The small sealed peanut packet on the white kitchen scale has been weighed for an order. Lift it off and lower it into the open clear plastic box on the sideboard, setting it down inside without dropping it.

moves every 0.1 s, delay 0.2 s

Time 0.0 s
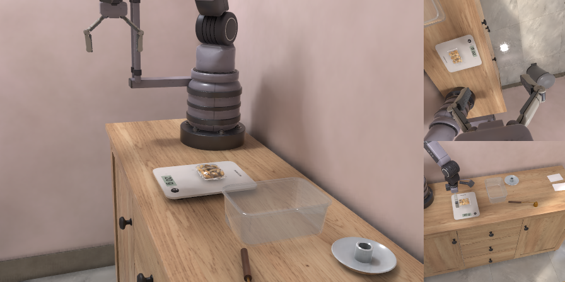C519 R450533484500600500406499467092

hold
R506504501
R516510503
R528516504
R536522505
R541527506
R540528507
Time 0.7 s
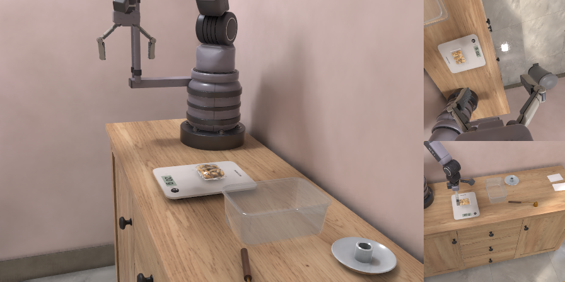C519 R463541485499600500406499467092

R540530507
R539531506500501500500
R538533506
R536535506
R534537506
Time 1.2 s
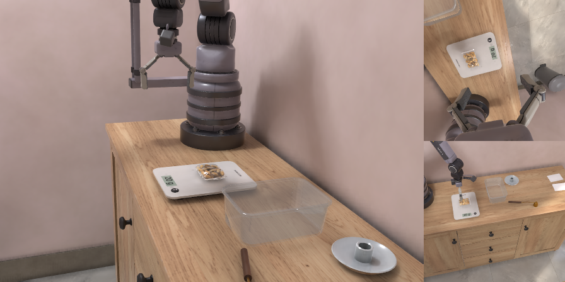C519 R484558488499600500405499468092

R531538505500500499493
R529541504
R525542504500500500486
R519542504
R512538502
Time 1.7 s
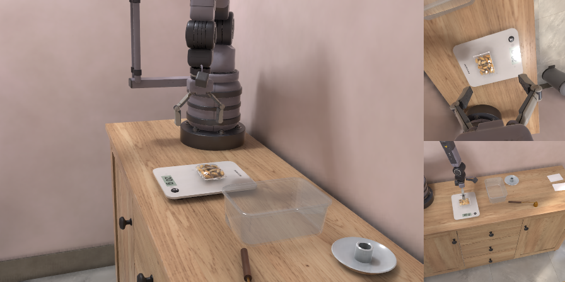C519 R499577489500600500405500468080

R508532501
R504524500
R501516500
R500508500
R500503500
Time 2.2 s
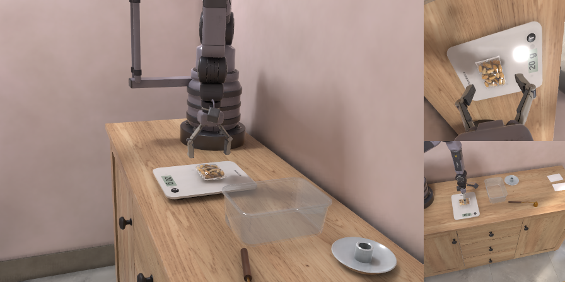C519 R503593490500600500405500468078

hold
hold
R500502500
R502511502
R503519504501501500488
R503519503
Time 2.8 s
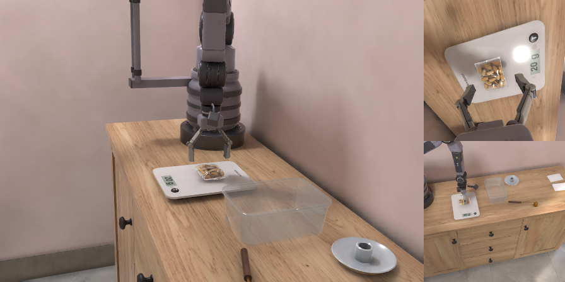C519 R503595490500600500405500468078

R501514501500500500500
R500507500
hold
R500500500
R500500500500500500468
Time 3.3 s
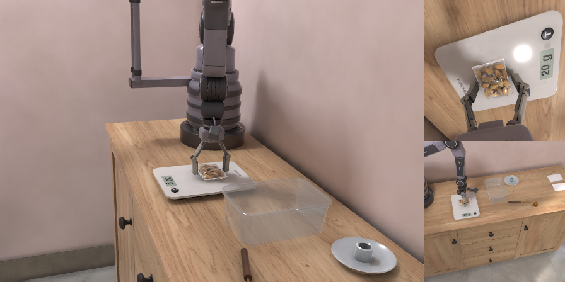C519 R504601491500600500405500468066

hold
hold
hold
hold
hold
hold
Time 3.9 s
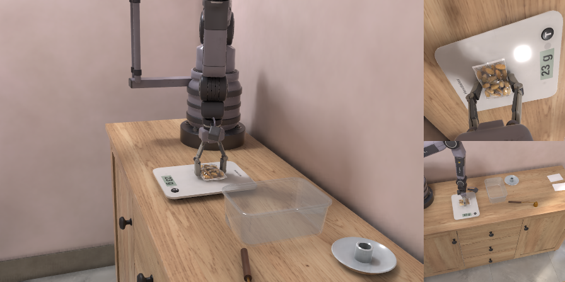C519 R504601491500600500405500468043

hold
hold
hold
hold
hold
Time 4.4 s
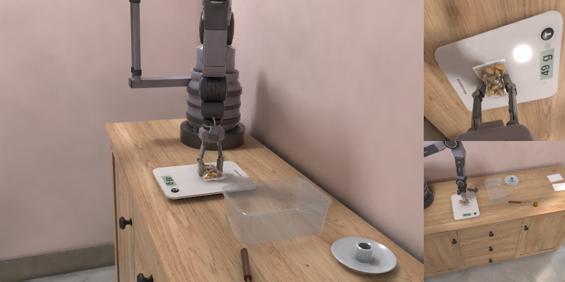C519 R504601491500600500405500468034

R500493500
R501486498
R504478495
R507472490
R513470481
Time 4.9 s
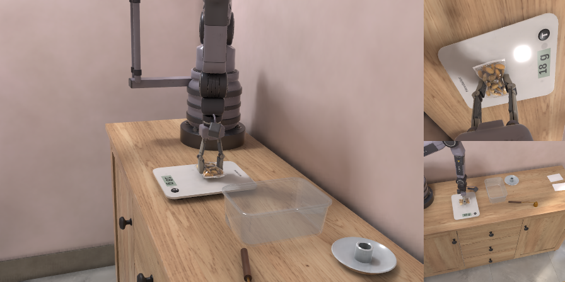C519 R504597490500600500405500468034

R519470472500499500500
R523475466
R525481463
R527487460
R527492460
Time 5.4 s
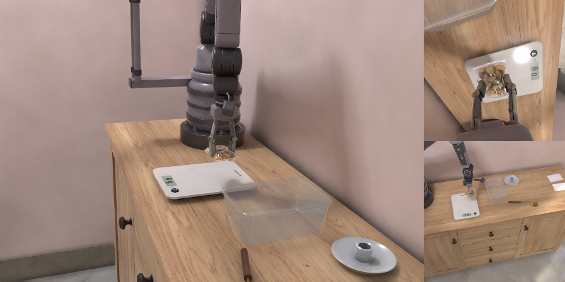C519 R512583477500600500405500467034

R527496460
R527499460499499500500
R525502462
R524504465
R520505471
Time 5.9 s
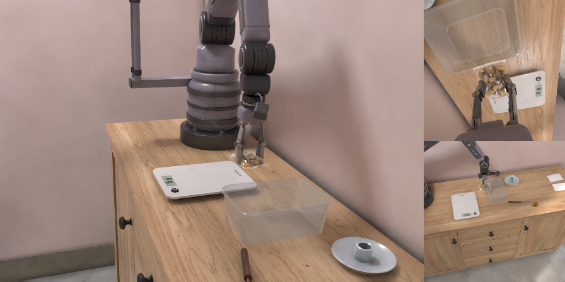C519 R526580455500600500406500467034

R515505477
R510504484
R507503490500499500500
hold
R501500499
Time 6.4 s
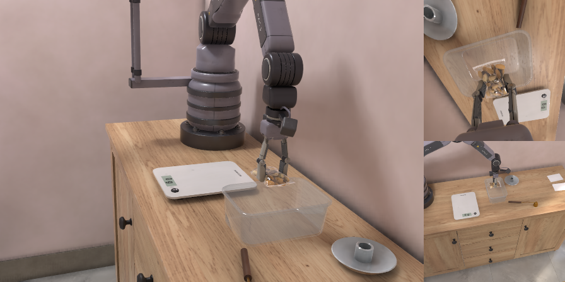C519 R534582441500600500406500466034

hold
hold
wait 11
R500509500
R500520500
R499529500500500499500
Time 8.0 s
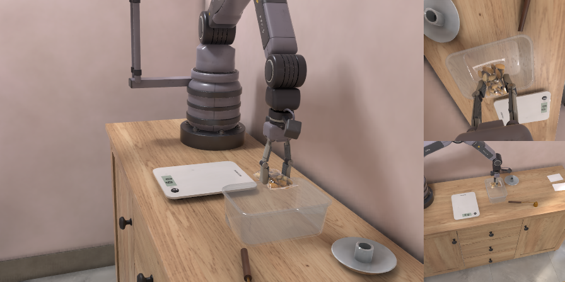C519 R534583441500600500406500466034

R499534500
R500533500
R500528500
R500523500
R500517500
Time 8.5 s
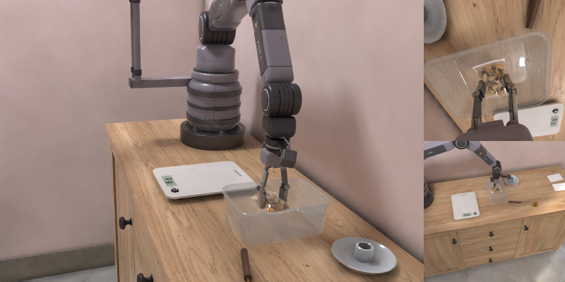C519 R534599441500600500406500466034

R500511500
R500506500500500500528
hold
hold
hold
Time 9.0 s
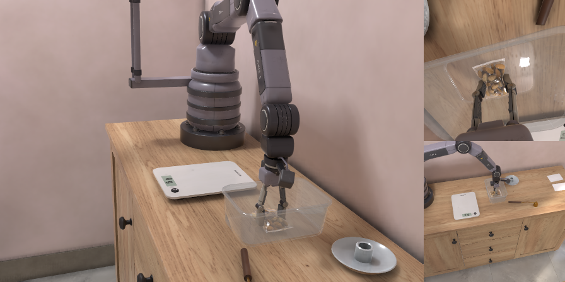C519 R534605441501600500406500466039

hold
hold
hold
hold
hold
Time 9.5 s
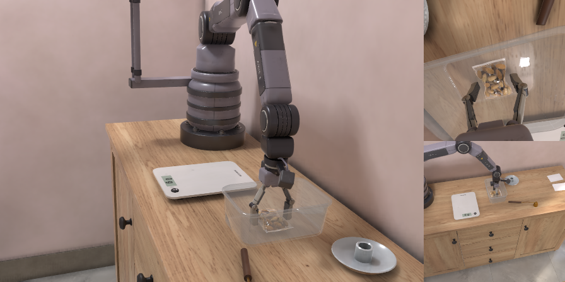C519 R534605441500600500406500466062

hold
R500491500
R500479500
R500467500
R500458500500500500506
R500451502
R499450504500500500523
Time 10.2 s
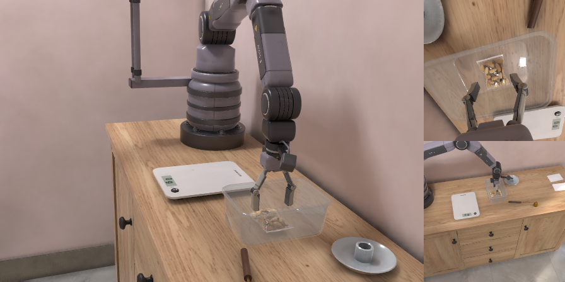C519 R534589441501600500406500466065

R498458507
R497467509500500500520
R498479509
R499488506
R499495503
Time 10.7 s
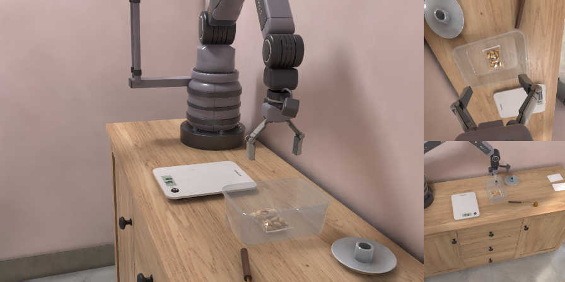C519 R533572445501600499406500466092

hold
R500500500
hold
hold
hold
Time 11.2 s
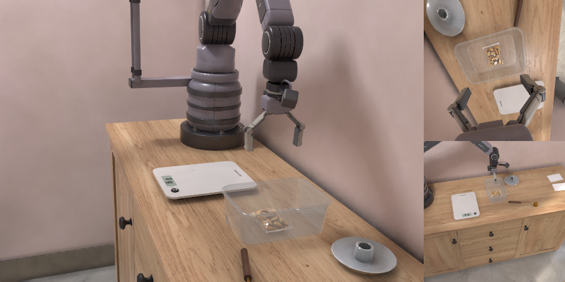C519 R533570445501600500406500466092

hold
hold
hold
hold
hold
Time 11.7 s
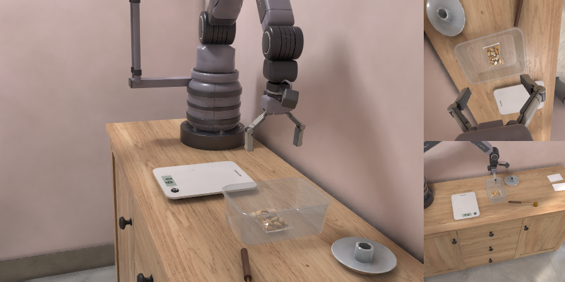C519 R533570445501600500406500466092

done
